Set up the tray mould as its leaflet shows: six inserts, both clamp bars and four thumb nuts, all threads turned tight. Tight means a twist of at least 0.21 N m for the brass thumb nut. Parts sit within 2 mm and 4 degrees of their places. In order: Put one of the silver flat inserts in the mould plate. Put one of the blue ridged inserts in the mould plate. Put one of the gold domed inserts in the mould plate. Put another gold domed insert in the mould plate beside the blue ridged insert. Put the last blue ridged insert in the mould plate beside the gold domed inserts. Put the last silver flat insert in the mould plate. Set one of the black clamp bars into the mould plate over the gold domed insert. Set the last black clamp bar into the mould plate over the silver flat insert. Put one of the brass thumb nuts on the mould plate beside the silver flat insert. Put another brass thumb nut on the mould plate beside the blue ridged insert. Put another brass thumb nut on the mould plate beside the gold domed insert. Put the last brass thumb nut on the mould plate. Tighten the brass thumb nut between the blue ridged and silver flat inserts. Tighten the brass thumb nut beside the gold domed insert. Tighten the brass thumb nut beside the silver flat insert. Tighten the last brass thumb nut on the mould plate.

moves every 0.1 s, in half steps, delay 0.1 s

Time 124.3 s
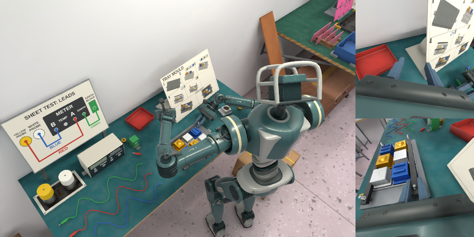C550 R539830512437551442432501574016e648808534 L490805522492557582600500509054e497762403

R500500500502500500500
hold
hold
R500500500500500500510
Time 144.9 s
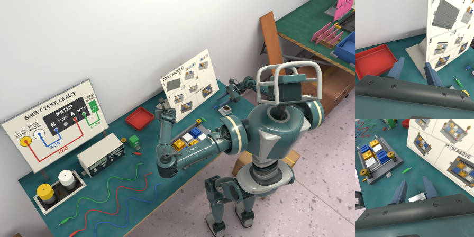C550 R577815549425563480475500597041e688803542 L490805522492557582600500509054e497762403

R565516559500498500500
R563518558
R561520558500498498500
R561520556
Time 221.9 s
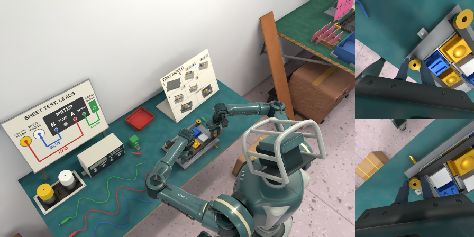C550 R565824491500600499403500477029e640774497 L519825449500600500538500592030e487766381

R502500502502616500500 L500502500500614500500
R502500502502616500500 L500502500500614500500
R502500502502614500500 L500502500500614500500
R502500502502614498500 L500502500500616500500
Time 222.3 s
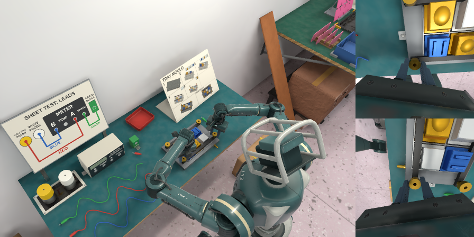C550 R565824491500600500418500557029e639776496 L519825449500600500594500534030e487765381

R504500501502614498500 L500502500500616500500
R504500501502614500500e502502500 L500502500500614500500
R504500499502616500500 L500502500500614500500
R504500499502616498500 L500502500500614500500e500490502
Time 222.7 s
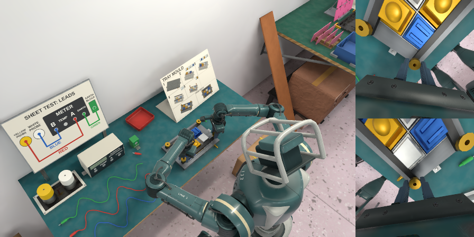C550 R565824492500600500487500599029e639778496 L519825449500600500588500452030e486764381

R504500499500614498500 L500502500500614500500
R504500497500614498500 L500502500500614500500
R504500497502614498500 L500502500500616500500
R504500497502614498500 L500502500500616500500
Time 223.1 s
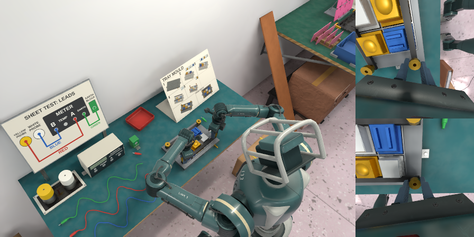C550 R565824492500600500566501575029e639779496 L519825450500600500523500403030e486762382

R503500495500614498500 L500502500500614500500
R503500495500614498500 L500502500500614500500
R501500496500614498500 L500502500500614500500
R501500496500614500500 L500502500500614500500
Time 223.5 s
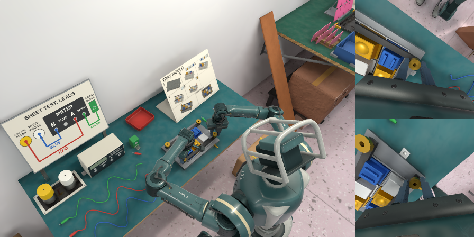C550 R565824492500600500600500502029e639782495 L519825450500600500443500418030e486762382

R501500496500614500500 L500502500500614500500
R499500496500614498500 L500502500500614500500
R499500496500610500500 L500502500500612500500
R499500496500576500500 L500502500500578500500
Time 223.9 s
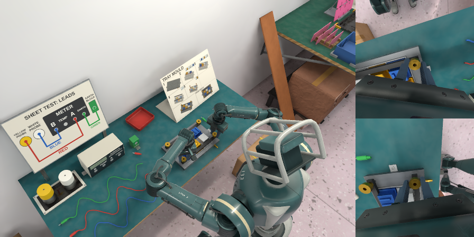C550 R565824492500600500568500427029e638785494 L519825450500600500401500487030e486762382

R499500496500532500500 L500502500500532500500
hold
hold
R497500496500498500510 L500502500500500500510
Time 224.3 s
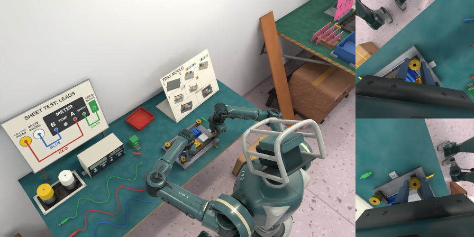C550 R565824492500600500548500413029e638786493 L519825450500600500401500511030e486762382

R497500496500498500508 L500502500500500500508
L500500500
hold
R500500500500498500500 L500498500500496500500
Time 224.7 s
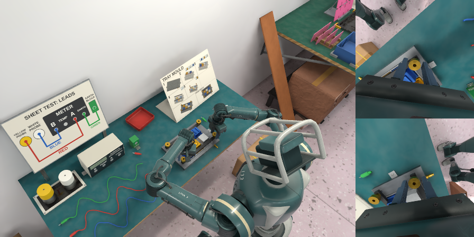C550 R565824491500600500549500413037e638786493 L519825450500600500401500511038e486762382

R500500500498462500500 L500500500500462500500
R500500500498418500500 L500500500500418500500
R502500500500394500500 L500500500500392500500
R502500500500386500500 L500500500500386500500e500498500
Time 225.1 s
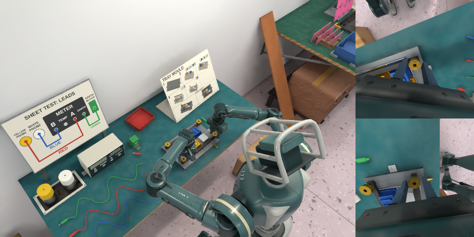C550 R565824491500600500578500438037e638785494 L519825450500600500404500473038e486762382

R500500502498386500500 L500500500500386500500
R500500500498386500500 L500500500500386500500
R500500500500386500500 L500500500500386500500
R500500500500386500500 L500500500500386500500
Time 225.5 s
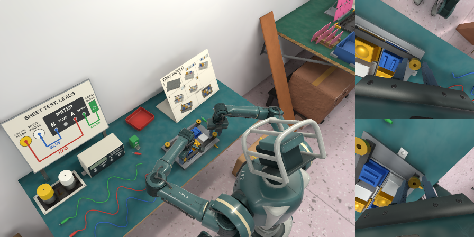C550 R565824491500600500599500516037e639782495 L519825450500600500456500410038e486762382

R500500500498386500500 L500500500500386500500
R500500500498386500500 L500500500500386500500
R500500502498386500500 L500500500500386500500e500500500
R500500500500386500500 L500500500500386500500
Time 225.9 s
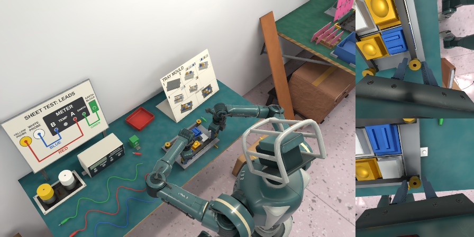C550 R565824491500600500554500584037e639780495 L519825450500600500537500407038e487763382

R500500500500386500500 L500500500500386500500
R500500500498386500500 L500500500500386500500
R500500500498386500500 L500500500500386500500
R500500500498386500500 L500500500500386500500
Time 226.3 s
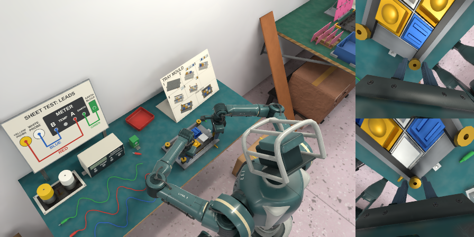C550 R565824491500600500474501596037e639778496 L519825450500600500594500465038e487764381

R500500500498384500500 L500500500500384500500
R500500502500386500500 L500500500500384500500e500496502
R500500500500386500500 L500500500498386500500
R500500500498386500500 L500500500498386500500
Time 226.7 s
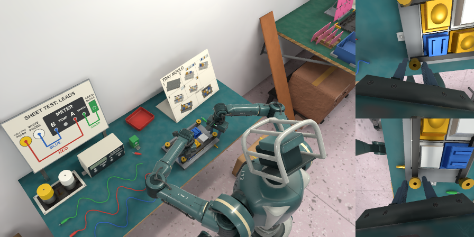C550 R565824492500600500411500545037e640776496 L519825450501600500588499547038e486764381

R502500500498386500500 L500500500500386500500
R502500500498386500500 L500500500500386502500
R500498500500386500500 L500500500500386502500
R498500502500386500500 L500500500500386500500
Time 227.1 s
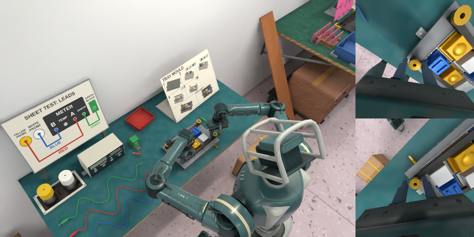C550 R565824491500600499407500464037e640775497 L519825450500600500525500597038e486765381

R500502500500384500500 L500500500500386500500
R500500500498388500500 L500500500498388500500
R500498500498424498500 L500500502500422500500
R500500500500468498500 L500500500500468500500
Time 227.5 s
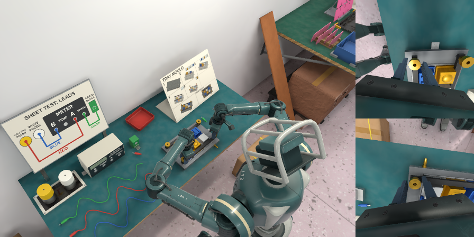C550 R565824491500600499461499408037e640773497 L519825450500600500447500585038e487766381

L500500500500494500500
hold
L500500500
hold
R500500500500500500487 L500500500500500500487
hold
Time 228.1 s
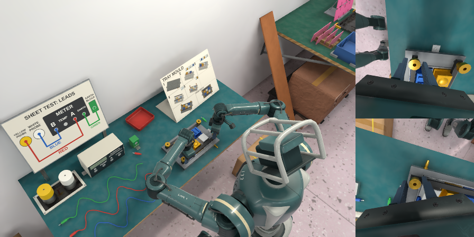C550 R565824491501600500467500405037e639773497 L519825450500600500442500581038e487767381

hold
hold
hold
R500500500500500500493 L500500500500500500493
R500500500500518500504 L500500500500518500504
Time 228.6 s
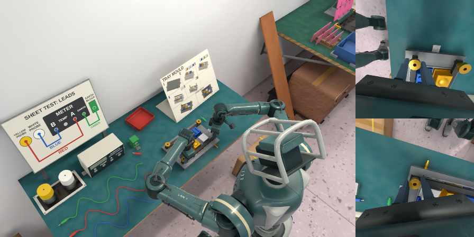C550 R565824491501600500468500405029e639773497 L519825450500600500442500581030e487767381

R500500500500560500500 L500500500500560500500
R500500500502596500500e500498500 L500500500500598500500
R500500500502612500500 L500502500500612500500
R500500502502614500500 L500502500500614500500
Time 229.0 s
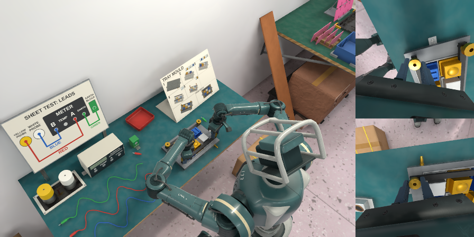C550 R565824491501600499427500432029e639773497 L519825449500600500487500599030e487766381

R500500502502614500500 L500500500500614500500
R500500502502614500500 L500500500500614498500
R502500502502616500500 L500500500500614498500
R502500502502614500500 L500502500500614500500
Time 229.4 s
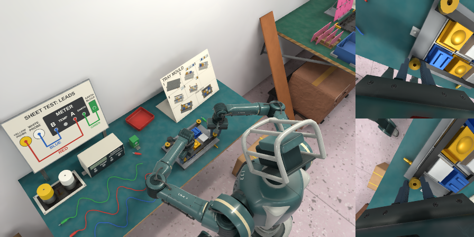C550 R565824491500600499400500508029e640775497 L519825449500600500565500576030e487765381

R502500502502614498500 L500502500500616500500
R502500502502614498500 L500502500500614500500
R502500502502616498500 L500502500500614500500
R504500501502616498500 L500502500500616498500
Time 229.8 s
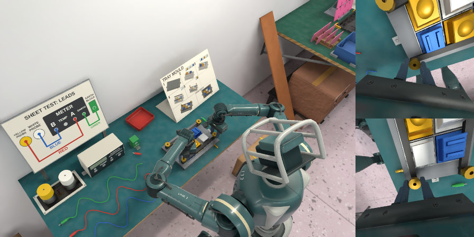C550 R565824491500600499440500580029e639777496 L519825449500600500600500503030e487764382

R504500499502614498500 L500502500500616498500
R504500499502614498500 L500502500502614498500
R504500499502614498500 L500502500502614500500e500492502
R504500499502614498500 L500502500500614500500
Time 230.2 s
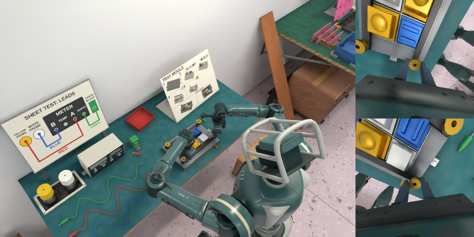C550 R565824492500600499519501598029e639779496 L519825449500600500569500427030e487764381

R504500497502616498500 L500502500500614500500
R504500497502616498500 L500502500500614500500
R504500497502614500500e500504500 L500500500500616500500
R504500497500614500500 L500500500500616498500
